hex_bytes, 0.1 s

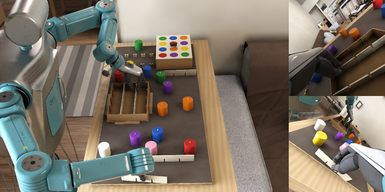R -65 958 776, 0 100 1, 11 0 99, 0, tips 15 40 124, 24 53 125, 7 53 125. L -97 952 1255, 6 100 -1, -100 6 -7, 0, tips 16 -39 124, 24 -51 126, 6 -53 126. Base. Camera 997, -4 62 78, 100 6 0

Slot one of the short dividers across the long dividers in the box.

800800800800800800FFF800800800800800800800800800800800800800800800FFF800800800800800800800800800800800800
